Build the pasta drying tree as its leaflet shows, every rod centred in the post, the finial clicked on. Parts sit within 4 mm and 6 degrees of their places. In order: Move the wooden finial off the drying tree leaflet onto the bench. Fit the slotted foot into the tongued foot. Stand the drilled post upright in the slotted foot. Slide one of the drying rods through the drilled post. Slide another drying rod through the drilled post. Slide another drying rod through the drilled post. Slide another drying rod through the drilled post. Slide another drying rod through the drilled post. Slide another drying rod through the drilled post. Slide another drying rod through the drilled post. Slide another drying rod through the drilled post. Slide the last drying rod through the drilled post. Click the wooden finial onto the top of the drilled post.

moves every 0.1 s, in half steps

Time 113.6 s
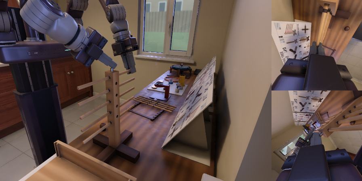C522 R484528376554559561442578476000e408453374 L498542399527595485417531546009e446444450

hold
hold
hold
L499498502
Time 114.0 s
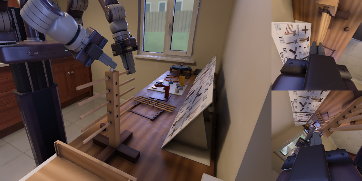C522 R484528376554559561442578476000e408453374 L498542399527595485417531546009e446444449

L500498500500500500510
L500498500500500500507
hold
hold
L499496504
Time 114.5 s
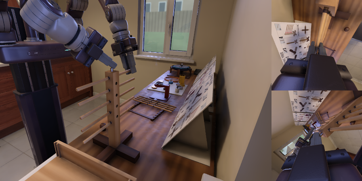C522 R484528376554559561442578476000e408453374 L498542399527595485417531546016e446444449

R498510506499498502500 L494478506
R498510506499496502500 L486460516
R496510505499494504500 L482462547
R496510505499494504500 L484478579
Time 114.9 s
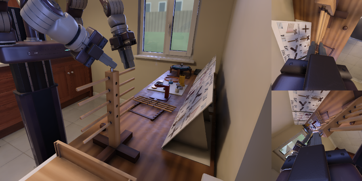C522 R484528376552559562442578475000e409454374 L496536403528595485417532546016e443438453

R498510506497494501500 L489502602499494502500
R498510506497494501500 L494524606499486504500
R498510506499494502500 L501546593500474506500
R499510504499494504500 L506562578501466509500
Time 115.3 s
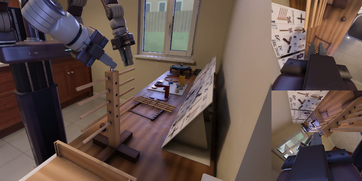C522 R484528376550559564444578473000e409455373 L495540423527595486412530537016e444433462

R499510504499494504500 L509568568499462510500
R499510504499494502500 L508568566499462510500
R498510506499494502500 L507568568499462510500
R496510505499494502500 L507568568499462508500
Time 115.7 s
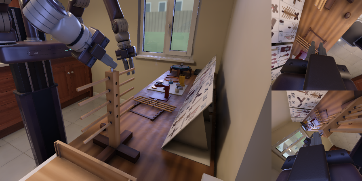C522 R484528376547559565444578470000e410457373 L496554437522597492403523512016e452440464

R498510506499494502500 L509566566499462508500
R498510506499494502500 L510566565499462508500
R498510506499494502500 L508566564499464508500
R497510503499494504500 L508566564497462508500
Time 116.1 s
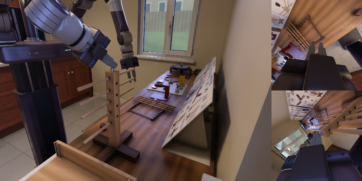C522 R484528376545559567446578469000e411458372 L498569450518598497403517485016e461449467

L508566564497462508500
L508566564499462508500
L508566564499464508500
L508566564499464508500
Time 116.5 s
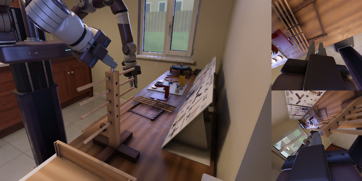C522 R484528376544559568446577468000e411459372 L500583464511599500410510458016e470461473

L509564562497464508500
L509564562497462508500
L509564562499462508500
L509564560499464508500
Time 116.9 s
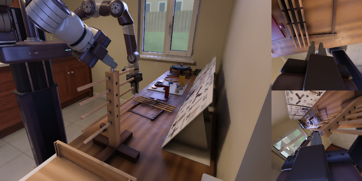C522 R484528376544559568446577468000e411459372 L502597477505600501424504435016e477474481

L509558556497466508500
L507550549498472506500
L504538537501478504500
L502526526501484503500
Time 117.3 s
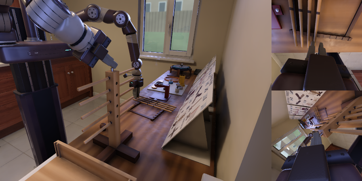C522 R484528376544559568446577468000e411459372 L503608487499600500439499421016e480485490

L502512513500492500500
hold
hold
hold
hold
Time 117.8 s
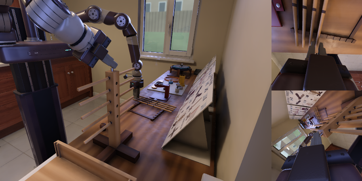C522 R484528376544559568446577468000e411459372 L504610489499600500442499419016e481487491

L498516499
L498532499
L498536499
L498530499
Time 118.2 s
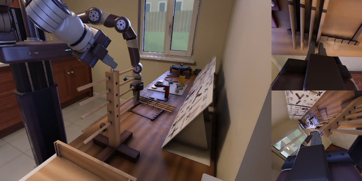C522 R484528376544559568446577468000e411459372 L504616489499600500442499419016e481492491

L498516499
hold
hold
hold
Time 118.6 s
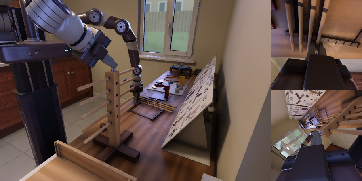C522 R484528376544559568446577468000e411459372 L503618489499600500442499419016e481494491

L498500499501500498484
hold
hold
L498498499
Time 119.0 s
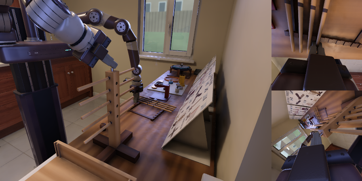C522 R484528376544559568446577468000e411459372 L503618488500600500442500419009e480494491

L498486499
Re504508501 L496462499e507462498
L480444489500498500500
L454440474499496502500
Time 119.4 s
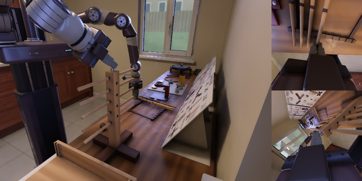C522 R484528376544559568446577468000e411459372 L501610487500600500443500418009e481487490

L429442461499496502500
L414450454499496502500
L408454452499496502500
Re504504501 L406456452501494503500e444454452
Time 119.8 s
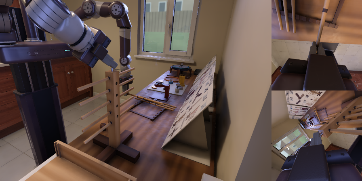C522 R484528376544559568446577468000e411459372 L483599478500600500445500416009e477474481

Re504502501 L405458451499494502500e427458452
L403458449499494502500e426458450
Re504502499 L405456449499494502500e423456453
Re505504497 L407456450499494502500e408458461
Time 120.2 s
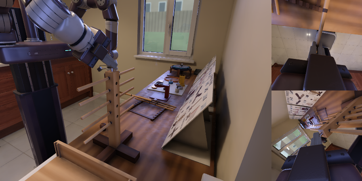C522 R484528376543559568446577468000e411459372 L464591468500600501449501414009e462465471

Re506504500 L407456450499496502500e389460473
L408458448499496502500e392464476
L410462440499496502500
L416466430499496502500
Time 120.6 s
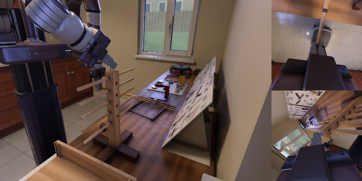C522 R484528376543559568446577468000e411459372 L442582455500600501452501412009e438455459

R499510504 L425474420
L434480408499498504500
L438486401
L446490397
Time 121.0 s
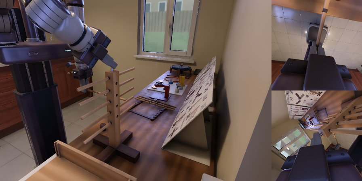C522 R484528376544559568446577468000e411459372 L431580439500600501453501412009e429453448

L448494396
Re502506501 L449496394e455502422
L451498399
L456498409
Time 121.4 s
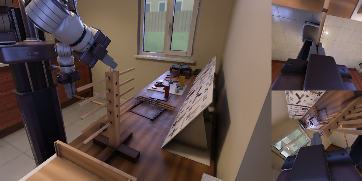C522 R484528376544559568446578468000e411459372 L420580418499600501453501412009e419453432

L466496425
R498510506497498501500 L474496447
L484498467
hold
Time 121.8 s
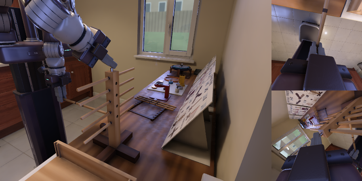C522 R484528376544559568446578467000e411459372 L416579408499600501453500412009e413455429

L499500497
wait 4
L501498503
hold
hold
hold
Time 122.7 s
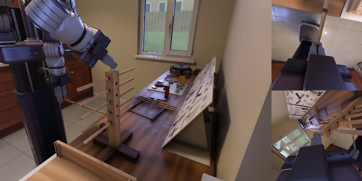C522 R484528376544559568446578467000e411459372 L416580408499600500453500412009e413455429

L509498503
L520496503
hold
L508498503
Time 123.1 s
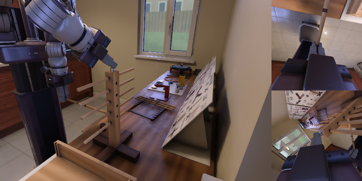C522 R484528376544559568446578467000e411459372 L418579408499600500453500412009e415455429

hold
hold
L505498497
L510498495
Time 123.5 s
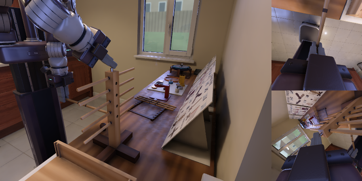C522 R484528376544559568446578467000e411459372 L419579408499600500453500412009e416455429

L513500494
L512500496
hold
hold
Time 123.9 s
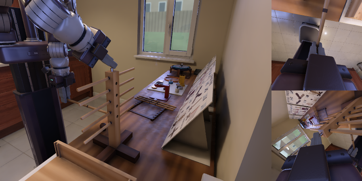C522 R484528376544559568446578467000e411459372 L421579407499600500453500412009e417456429

hold
L517498493
L537498483
L548500476
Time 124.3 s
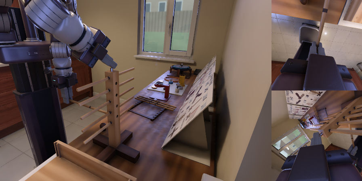C522 R484528376544559568446578467000e411459372 L426579404499600501453500412009e420456429

L553500475
L553498475
L551498475
L551500475501500498500
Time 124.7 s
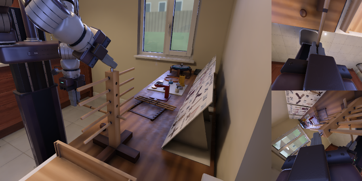C522 R484528376544559568446578467000e411459372 L437579398498600501453500412009e426460429

L553500475
L553498475
L553498475
L551498475
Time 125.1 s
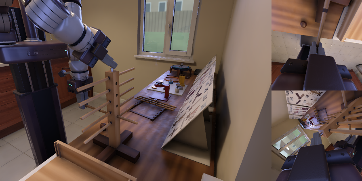C522 R484528376544559568446578467000e411459372 L448579393499600501452500412009e432464429

L551498475
L545500479
L537500483
L520498492
